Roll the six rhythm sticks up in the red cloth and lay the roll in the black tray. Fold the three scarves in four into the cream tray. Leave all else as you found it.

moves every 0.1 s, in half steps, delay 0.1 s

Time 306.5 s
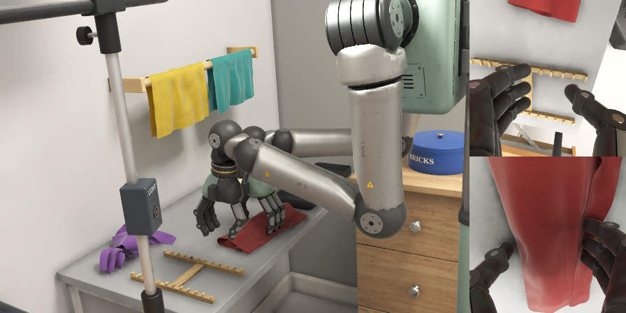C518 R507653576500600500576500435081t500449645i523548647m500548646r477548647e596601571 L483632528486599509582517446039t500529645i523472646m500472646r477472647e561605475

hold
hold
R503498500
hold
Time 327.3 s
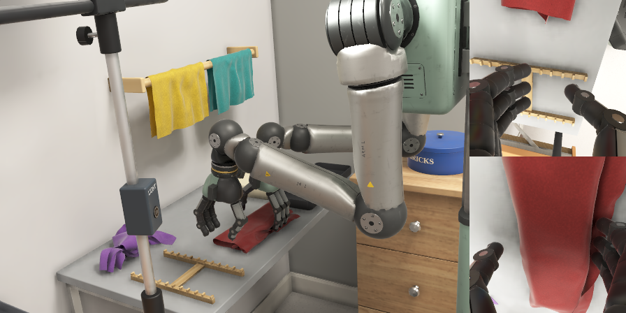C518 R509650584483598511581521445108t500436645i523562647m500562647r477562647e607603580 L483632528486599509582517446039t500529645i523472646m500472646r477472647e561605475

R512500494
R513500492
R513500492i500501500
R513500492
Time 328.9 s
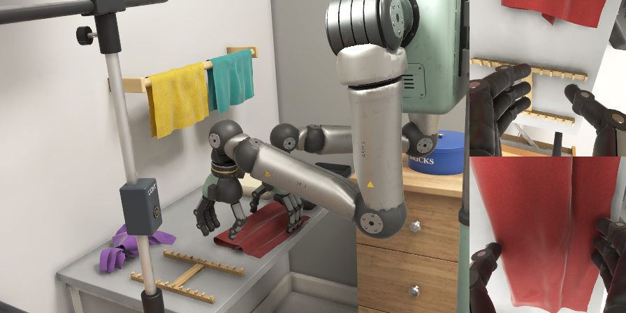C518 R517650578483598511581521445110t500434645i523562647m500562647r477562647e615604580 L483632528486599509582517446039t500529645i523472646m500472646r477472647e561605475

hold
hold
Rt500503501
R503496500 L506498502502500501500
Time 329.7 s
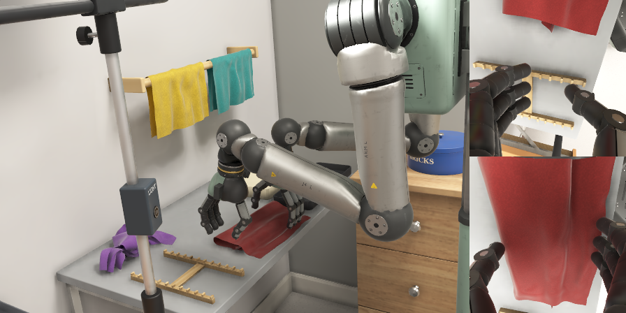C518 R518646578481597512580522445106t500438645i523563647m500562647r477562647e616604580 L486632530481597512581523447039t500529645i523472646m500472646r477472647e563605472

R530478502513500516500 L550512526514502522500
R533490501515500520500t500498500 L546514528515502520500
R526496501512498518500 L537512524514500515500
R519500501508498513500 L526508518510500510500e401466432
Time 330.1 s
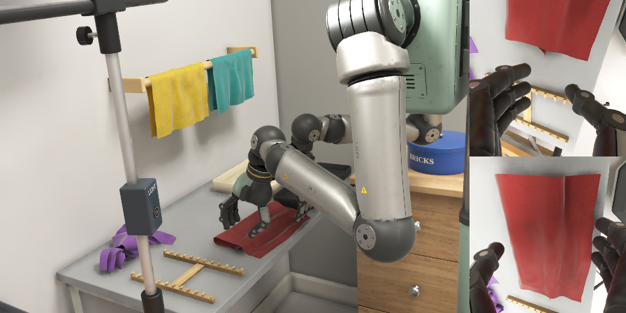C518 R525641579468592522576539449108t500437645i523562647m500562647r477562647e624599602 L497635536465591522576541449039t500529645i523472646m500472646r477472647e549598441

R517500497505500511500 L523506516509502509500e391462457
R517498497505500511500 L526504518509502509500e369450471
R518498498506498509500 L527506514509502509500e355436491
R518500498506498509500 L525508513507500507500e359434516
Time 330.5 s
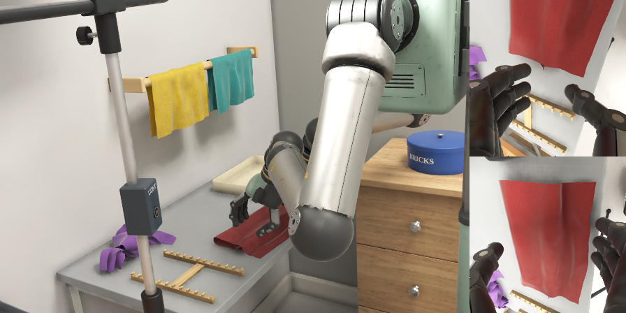C518 R528641579461588526573547450108t500436645i523562647m500562647r477562647e623593614 L502636540460588527573548451039t500529645i523472646m500472646r477472647e527590435

R513498495506498509500 L521508512505500506500
R516498499504498508500 L521508508505500506500
R520502499505500506500 L523508506505500506500
R518502495505500506500 L519508504504500505500
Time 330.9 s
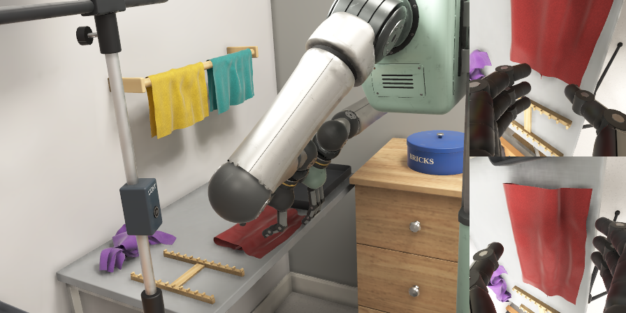C518 R531641579455584530570554453108t500436645i523562647m500562647r477562647e615583629 L505638542454584530570555454039t500529645i523472646m500472646r477472647e497575442

R516498494504498508500 L522510503504500505500
R520500499504500508500 L522510503505500506500
R523502499504500508500e443458518 L523510509506500509500
R525504503508500510500 L526512511505500511500
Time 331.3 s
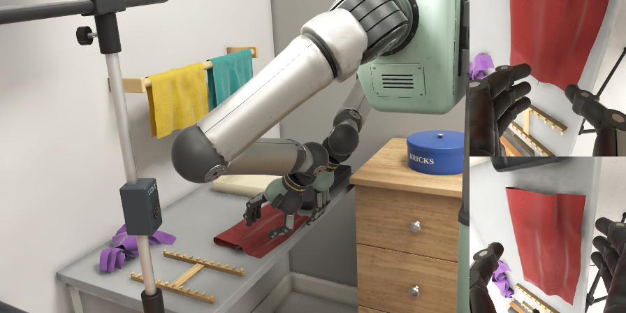C518 R534641580450580533566560455108t500436645i523562647m500562647r477562647e601571637 L509639543450580534567560457039t500529645i523472646m500472646r477472647e482563459

R519502504507500507500 L521508508504500508500
R509500504 L510502500
hold
hold
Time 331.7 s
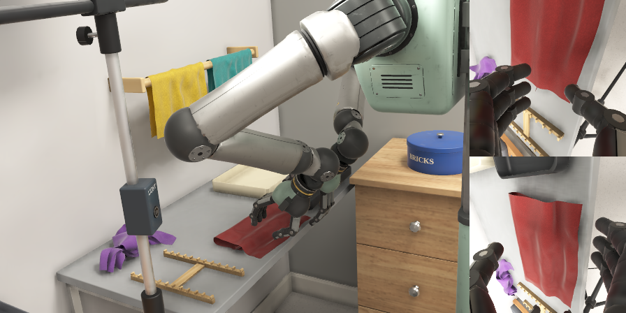C518 R537642581446576536564565458108t500436645i523562647m500562647r477562647e590563639 L511641545446576536564565458039t500529645i523472646m500472646r477472647e478558475

hold
hold
R500500500
L502500501
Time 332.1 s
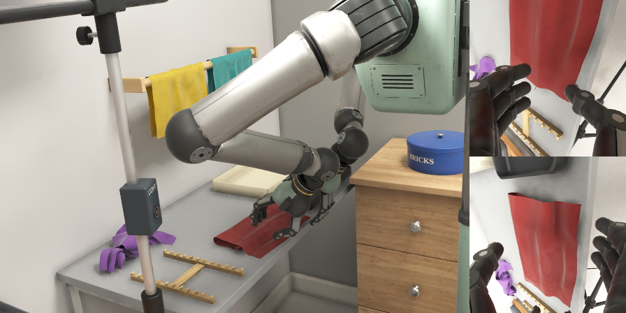C518 R537642580447577536564564458108t500436645i523562647m500562647r477562647e591563639 L511641545446576536564564458039t500529645i523472646m500472646r477472647e478559474

R501500498
hold
L501498498
hold
Lt500514500i500504501m500504501r500504501
Lt500515501
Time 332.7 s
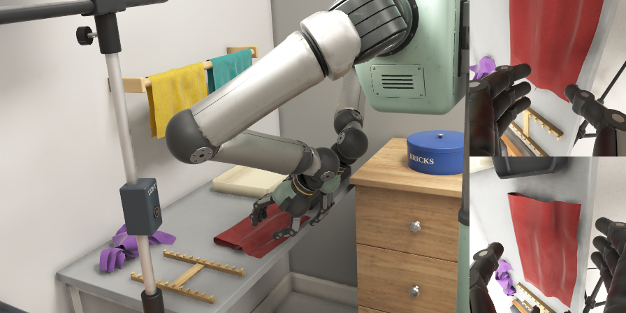C518 R537642580447577536564564457108t500436645i523562647m500562647r477562647e590563639 L511641545446576536564564458041t500531645i523473647m500473646r477473647e478559474

Li500504501m500504501r500504501
Lt500508501i500504501m500504501r500504501
Lt500506501i500504501m500504501r500505501
Lt500505501i500505501m500504501r500505501
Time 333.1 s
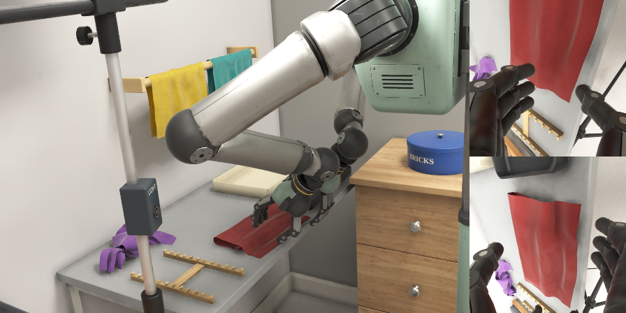C518 R537642580447577536564564458108t500436645i523562647m500562647r477562647e590563639 L511641545446576536564564458049t500544646i523477648m500477648r477477648e478559474

Lt500505501i500506500m500505500r500506500
Lt500505501i500507499m500506500r500507499
Lt500505500i500507498m500507499r500508498
Lt500505501i500507499m500507499r500507499
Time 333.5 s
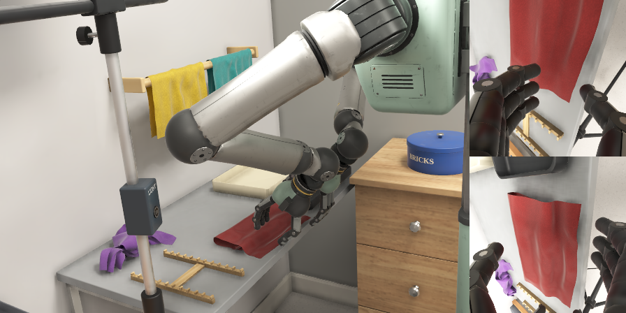C518 R537642580447577536564564458108t500436645i523562647m500562647r477562647e590563639 L511641545446576536564564458049t500550647i523484648m500483648r477484648e478559474

Lt500505500i500505499m500506499r500505499
Lt500504500
Lt500505500
Li500501500
Lt500504500
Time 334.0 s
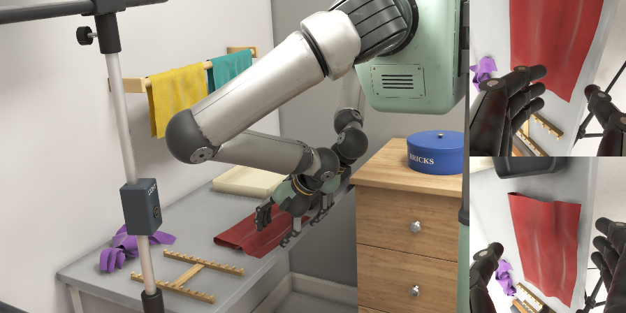C518 R537642580447577536564564458108t500436645i523562647m500562647r477562647e590563639 L511641545446576536564564458050t500558647i523490647m500490647r477490647e478559474

Lt500504500
Lt500504500
Lt500504500
Lt500504500
Lt500504500
Rt500503500i500502500m500503500r500503500 Lt500504500
Rt500513502i500503500 Lt500505500
Rt500514503m500503500r500503500 Lt500505499
Rt500514502i500503500m500503500r500503500 Lt500506499
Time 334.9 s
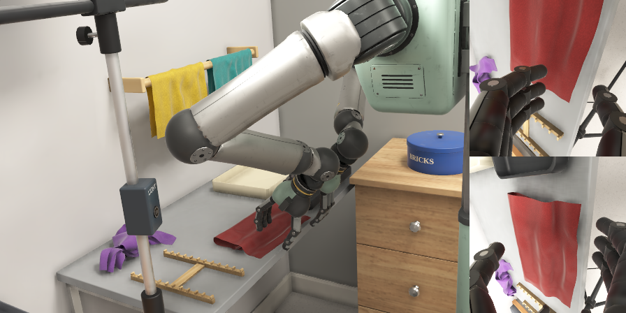C518 R537642580447577536564564458107t500439646i523564647m500564647r477564647e590563639 L511641545446576536564564458058t500566647i523490647m500490647r477490647e478559474

Rt500514502i500503500m500503500r500503500 Lt500506498
Rt500514501m500503500r500503500 Lt500506498
Rt500514501i500503500m500503500r500503500 Lt500506498
Rt500514500i500503500m500503500r500504500
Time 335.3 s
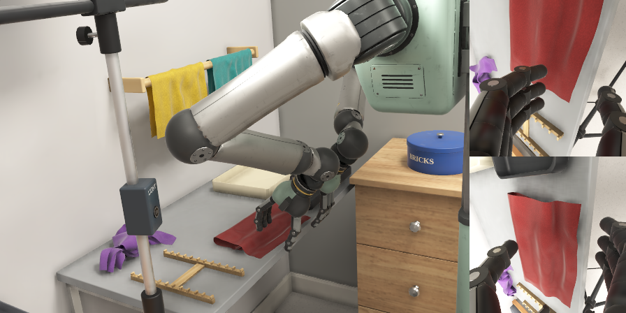C518 R537642580447577536564564458094t500456648i523567647m500568647r477568647e590563639 L511641545446576536564564458065t500572646i523490647m500490647r477490647e478559474

Rt500514499i500503499m500504499r500504499 Lt500505499
Rt500514499i500503500m500504499r500504499 Lt500505498
Rt500514498i500503500m500504499r500505499 Lt500506497
Rt500514497i500503499m500503499r500504499 Lt500506497
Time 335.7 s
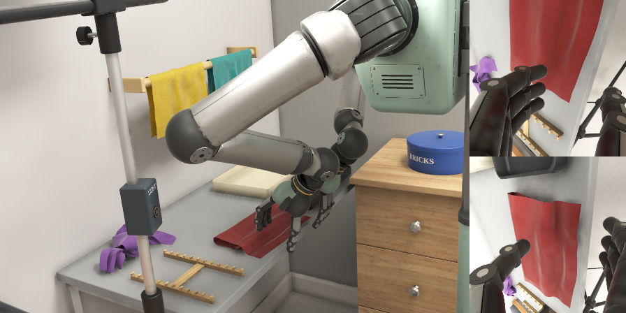C518 R537642580447577536564564458082t500473648i523572646m500573646r477573646e590563639 L511641545446576536564564458072t500579644i523490647m500490647r477490647e478559474

Rt500514497i500504499m500503499r500504499 Lt500506497
Rt500512497i500504499m500503499r500504498 Lt500504498
Rt500509497 Lt500501499
Ri500503499m500503499 Lt500499500
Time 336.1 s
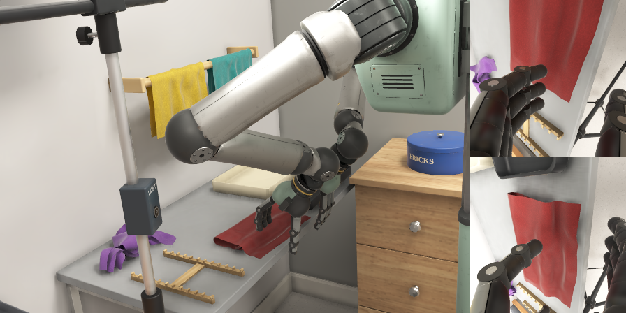C518 R537642580447577536564564458072t500486645i523576645m500576645r477578645e590563639 L511641545446576536564564458078t500585641i523490647m500490647r477490647e478559474

R503498500t500503498i500503499r500501500 Lt500499500
Ri500503499m500502499 Lt500501500
Rt500501499m500502499 Lt500502499
hold
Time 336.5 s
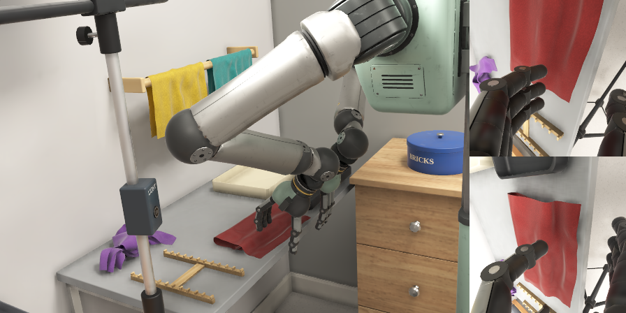C518 R537642580447577536564564458069t500491643i523580644m500579644r477581644e590563639 L511641545446576536564564458077t500585641i523490647m500490647r477490647e478559474

Rm500501500 Lt500499500
R501500498 L502502497t500500501
R501506498t500499500 L501506498
R503514500t500499501 L500512500
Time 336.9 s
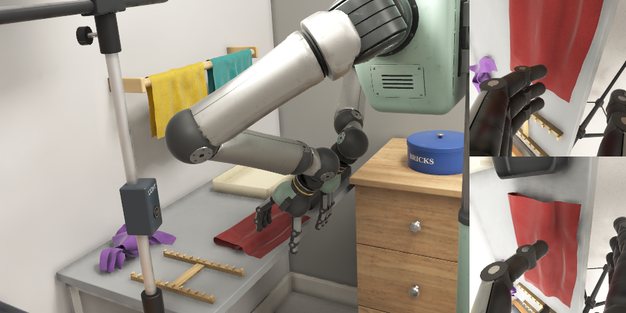C518 R537642580446577536564564458071t500492643i523581644m500580644r477580644e590563639 L512641545446577535564564458077t500585640i523490647m500490647r477490647e478559474

R500520500t500498501 L500520500t500499501
R500524500t500499501 L502524501t500499501
R500526500 L502526501
R501524498t500501500 L501526498
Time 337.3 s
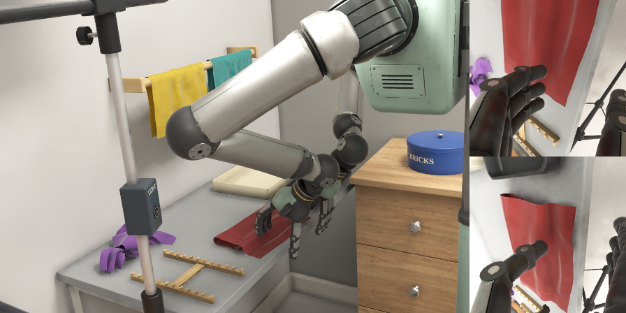C518 R536646580446577536564564458072t500491643i523581644m500580644r477580644e587562637 L511645545446576536564565458077t500585641i523490647m500490647r477490647e478558478

R501524498 L501524498
R500522500t500501499 L501520498
R502518501 L501516498
R503514500t500501499 L501514498
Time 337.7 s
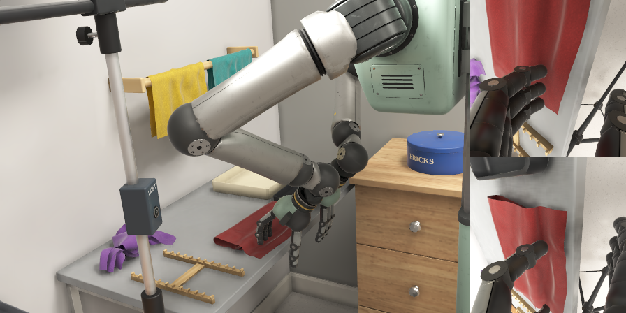C518 R536652581446577536564564458071t500492643i523581644m500580644r477580644e582562635 L511651545446576536564565458077t500584641i523490647m500490647r477490647e479558484

R501512498 L503512500
R501510498 L502510501
R503508500 L501508498
R503506500t500499501 L501506498
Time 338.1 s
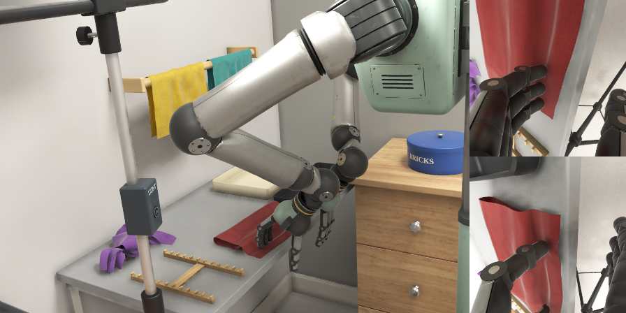C518 R536655580446577536564564458070t500492642i523581644m500580644r477580644e580562634 L511654545446576536564565458077t500584641i523490647m500490647r477490647e479559485

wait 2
Rt500499501
L501500498
R501500498
L503502500
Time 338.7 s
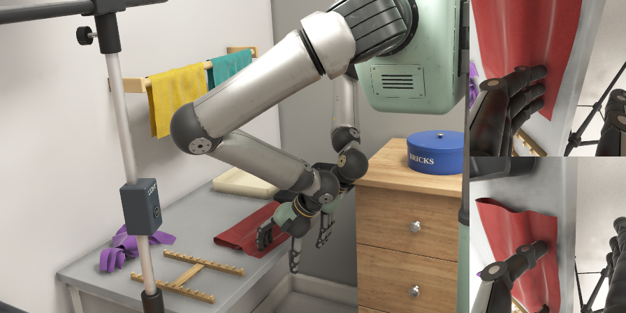C518 R536655580446577536564564457072t500491644i523581644m500580644r477580644e580562634 L511655545446576535564564458077t500584641i523490647m500490647r477490647e479559486

R500502500t500501499
hold
L501500498t500501500
R503502500t500501499 L501502498
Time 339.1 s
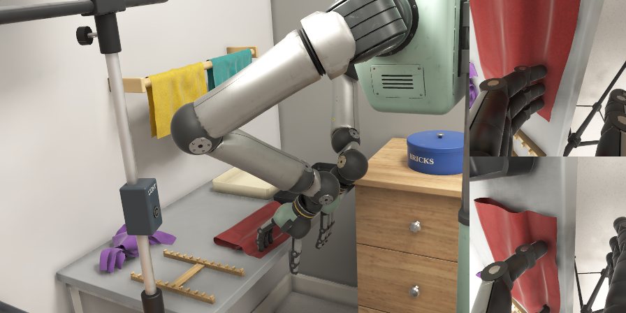C518 R536656580446577536564564457071t500491643i523581644m500580644r477580644e580562633 L511655545446576535564564458077t500584641i523490647m500490647r477490647e479559486

L500502500
R501502498 Lt500499500
R501498498 L501498498t500499500
Rt500502499 Lt500501500
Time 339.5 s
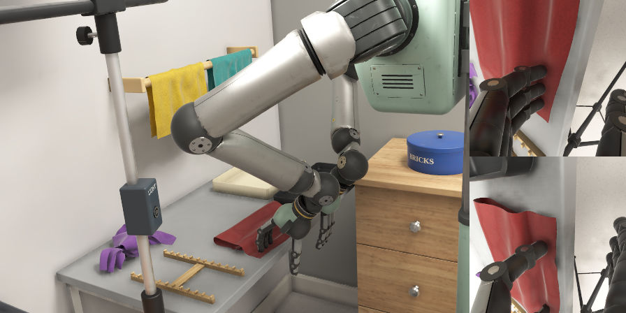C518 R536656580446577536564564458071t500491643i523581644m500580644r477580644e580562633 L511655545446576535564565458077t500584641i523490647m500490647r477490647e479559487

R502500501 Lt500502499
Rt500501500
hold
hold
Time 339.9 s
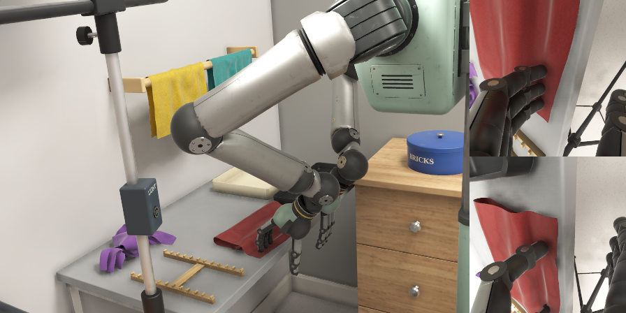C518 R536656580446577536564564457071t500492642i523581644m500580644r477580644e580562633 L511655545446576535564564458078t500586640i523490647m500490647r477490647e479559487

Rt500500501 L503502500
R503502500
R504502498 L505502496
R504500498t500500499 L506502495
Rt500501499
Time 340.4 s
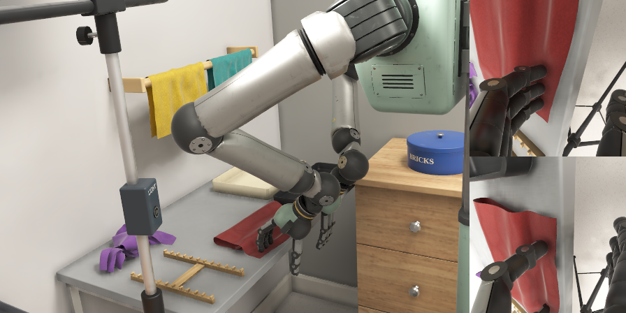C518 R537656580446576536564564458071t500491643i523581644m500580644r477580644e579562633 L511656545446576536564565458079t500586640i523490647m500489647r477489647e480559487

hold
hold
R504500498t500501500 L505502496
R505502496 L508502496
R506502495 L510502492
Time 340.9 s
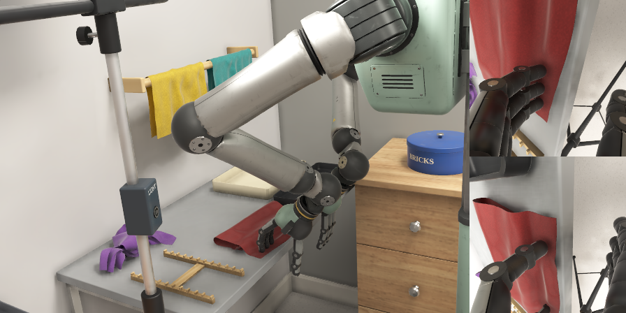C518 R537656580446577536564564458072t500491643i523581644m500580644r477580644e579562633 L512656544446576536564565458079t500586640i523489647m500489647r477489647e480559488

R508502496t500503498 L511502491
R509502494t500505497 L511502491
R509502494t500506497 L513502492
R510502492t500507496 L513502492
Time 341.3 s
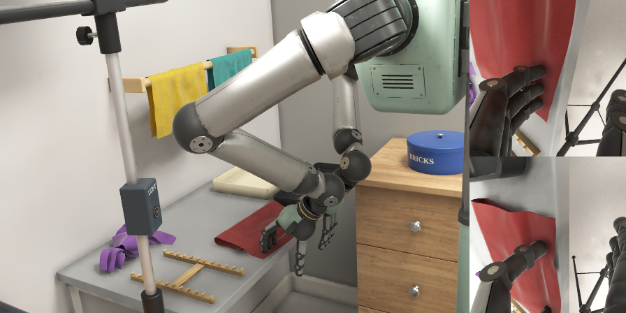C518 R538656579446576536563565458072t500490643i523581644m500580644r477580644e579563632 L514656543446576536564565458080t500586640i523489647m500489647r477489647e480559489

R510502492t500508496 L514502490
R510502492t500509496 L512502489
R510502492t500510495 L512502489
R510502492t500510495 L513502492
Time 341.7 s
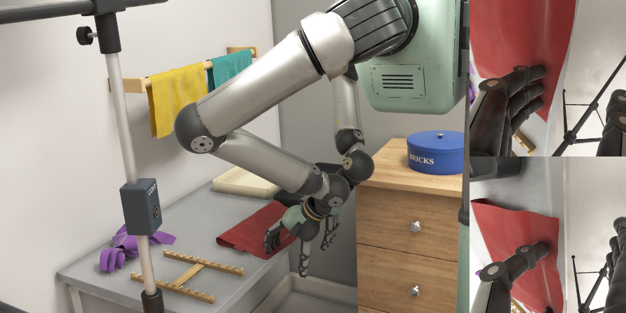C518 R540656578446576536563565458069t500493641i523581644m500580644r477580644e578563632 L516656542446576536564565458080t500586640i523489647m500488647r477488647e481560491

R509504494t500509496 L513502492
R509504494t500505499 L511502491
Rt500501502 L510502492
R505504496t500496505
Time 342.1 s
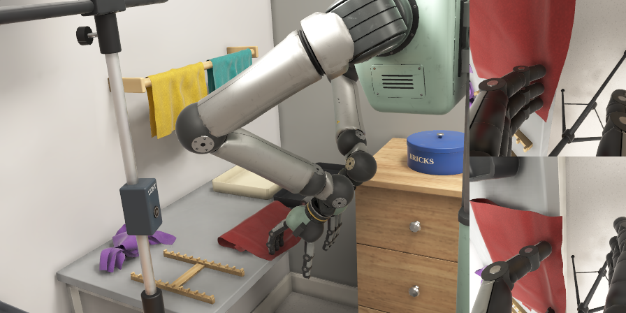C518 R541656577446576536563565458067t500495641i523581644m500580644r477580644e578563631 L518656540446576536564565458080t500586640i523489647m500488647r477488647e481560491

R504504498t500494505
Rt500491505
Rt500489504
Rt500490502
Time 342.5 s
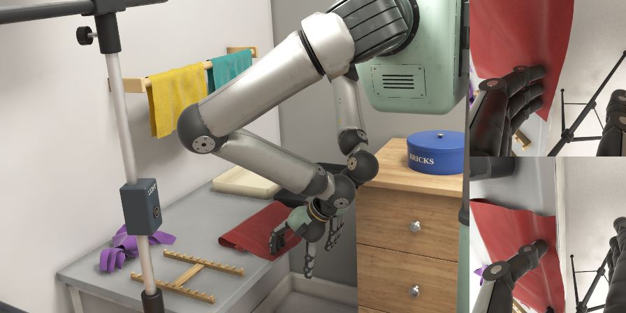C518 R542656577446576536564564458073t500490646i523581644m500580644r477580644e578563631 L519656540446576536564565458080t500586640i523489647m500488647r477488647e481560492

Rt500493500
Rt500502498
Rt500506498
Rt500508497
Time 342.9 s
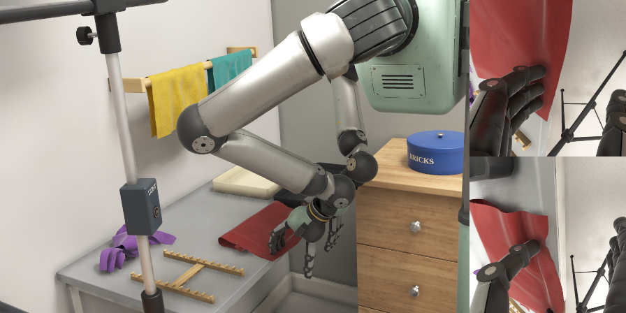C518 R541657577446577536564564458080t500482646i523581644m500580644r477580644e578563631 L519656540446576536564565458080t500586640i523489647m500488647r477488647e481560491

Rt500507497
hold
Rt500505497
Rt500505497
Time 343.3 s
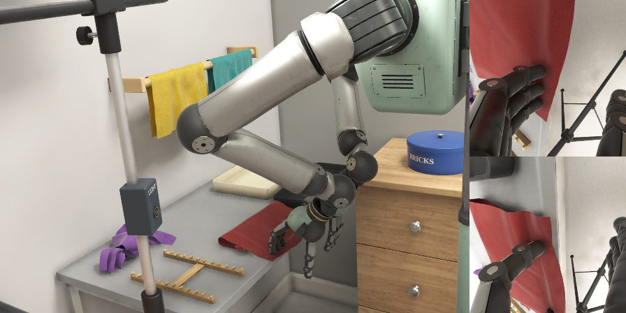C518 R541656577446576536564564458075t500488644i523581644m500580644r477580644e578563631 L519656540446576536564565458080t500586640i523489647m500488647r477488647e481560492

Rt500506497
Rt500508496
Rt500510496
Rt500511495 Lt500499500
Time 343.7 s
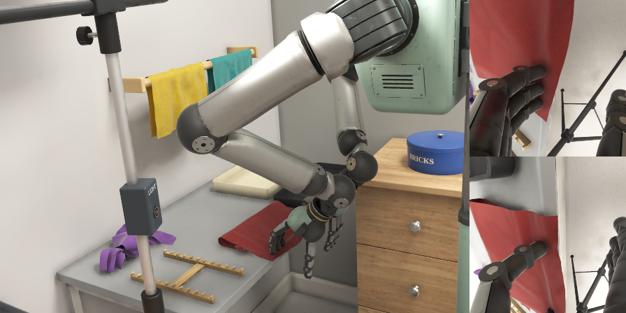C518 R541656577446576536564565458071t500491642i523581644m500580644r477580644e578563631 L519656540446576536564565458080t500586640i523489647m500488647r477488647e481560492

Rt500512495
Rt500511495 Lt500484508
Lt500483508
Rt500506497 Lt500481507
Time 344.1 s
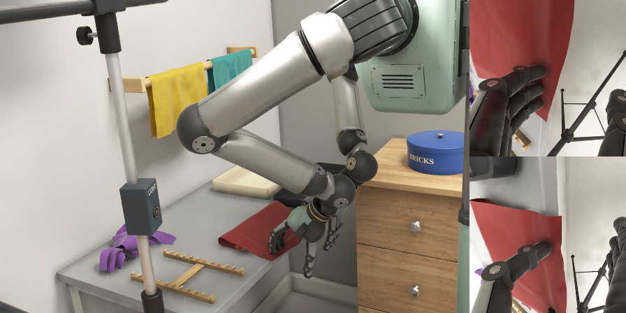C518 R541656577446576536563565458067t500495641i523581644m500580644r477580644e578563631 L519656540446576536564565458073t500579643i523489647m500488647r477488647e481560492

Rt500502500 Lt500481506
Rt500496503 Lt500480505
Rt500491505 Lt500480503
Rt500488505 Lt500480502
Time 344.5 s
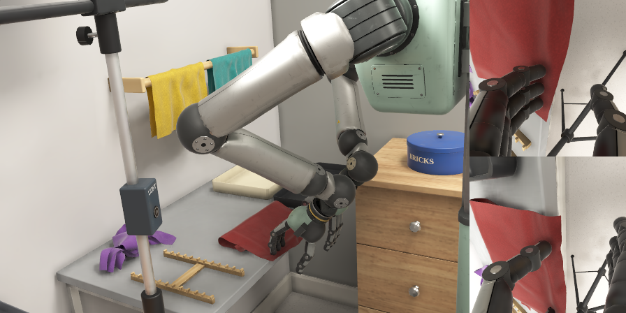C518 R541656577446576536564564458068t500494642i523581644m500580644r477580644e578563631 L519656540446576536564565458051t500557651i523489647m500488647r477488647e481560492

Rt500487505 Lt500480501
Rt500489504 Lt500480499
Rt500499501 Lt500480498
Rt500505498 Lt500480497
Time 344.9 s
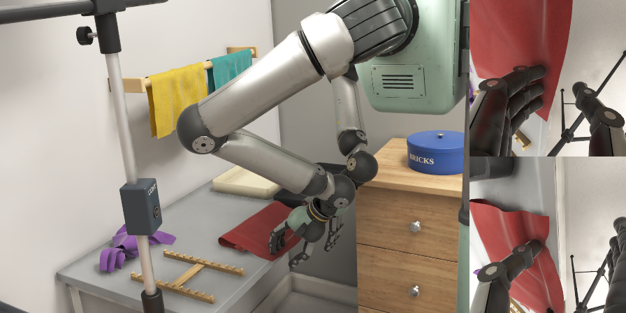C518 R541657577446577536564564458080t500483647i523581644m500580644r477580644e578563631 L519656540446576536564565458032t500538652i523489647m500488647r477488647e481560491

Rt500507497i500497501m500497501r500497501 Lt500481495
Rt500506498i500498501r500498501 Lt500481494
Rt500506498i500491504m500491504r500491504 Lt500482493
Rt500505498i500491504m500491504r500491504 Lt500485493
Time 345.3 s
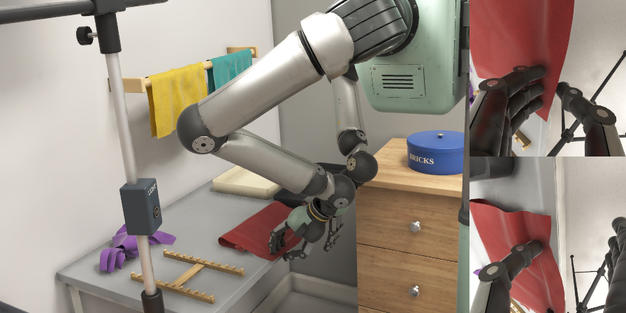C518 R541656577446577536564564458074t500486646i523578645m500578645r477578645e578563631 L519656540446576536564565458007t500513647i523489647m500488647r477488647e481560492

Ri500491504m500491504r500491504 Lt500489493
Rt500504498i500490503m500490503r500490503
Rt500504498i500490503m500490503r500490503 Lt500495497
Rt500505498i500490503m500490503r500490503
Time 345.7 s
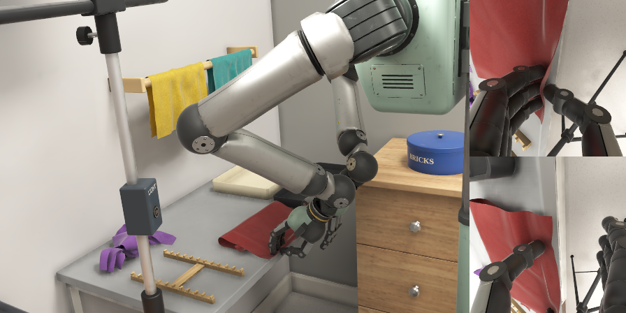C518 R541656577446576536564564458062t500488645i523569649m500568649r477568649e578563631 L519656540446576536564565458000t500503641i523489647m500487648r477488647e481560492

Rt500507497i500490502m500490502r500490502
Rt500508496i500490502m500490502r500490502
Rt500509496i500490502m500490502r500490502
Ri500490501m500490501r500490501
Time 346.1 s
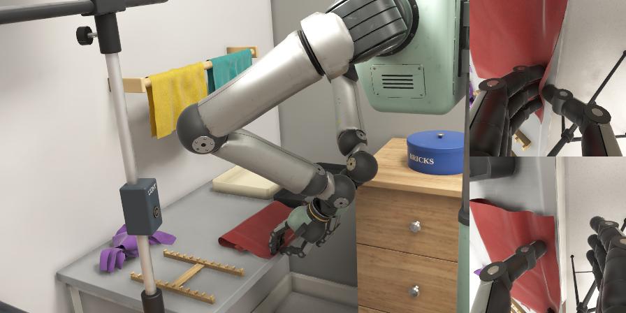C518 R541656577446576536564565458048t500490644i523556652m500556652r477556652e578563631 L519656540446576536564565458000t500502641i523489647m500486648r477488647e481560492

Rt500506498i500490501m500490501r500490501
Rt500503501i500490501m500490501r500490501
Rt500499502i500490500m500490500r500490500
Rt500496503i500490500m500490500r500490500
